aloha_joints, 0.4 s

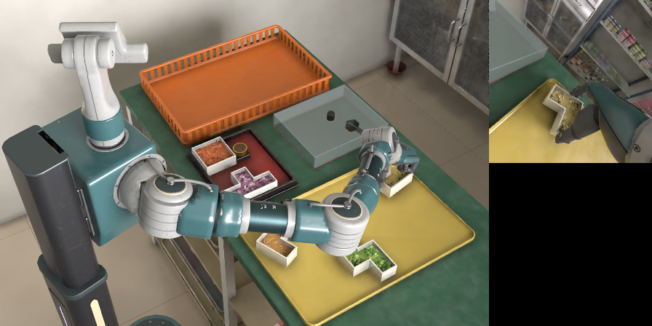R joints 74 44 -86 71 58 -49 40, 707 -243 49, 0 0 -100, 100 -2 0, 85, tips 15 -1 126, 24 99 126, 7 99 126, -10 42 56, -22 42 51. Torso joints 633. Base. Camera -368 -899 1338, 46 53 -72, 74 -67 -2
[1.299, 0.759, -1.499, 1.244, 1.017, -0.851, 0.692, 0.89, 0.015, -0.001, 0.126, 0.024, 0.099, 0.126, 0.007, 0.099, 0.126, -0.010, 0.042, 0.056, -0.022, 0.042, 0.051, 0.633, 0.000, 0.000, 0.000]

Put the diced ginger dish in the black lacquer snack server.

[1.375, 0.841, -1.501, 1.401, 1.221, -0.855, 0.392, 0.73, 0.016, 0.035, 0.125, 0.023, 0.080, 0.128, 0.006, 0.079, 0.125, -0.010, 0.042, 0.056, -0.021, 0.041, 0.052, 0.631, 0.000, 0.000, 0.000]
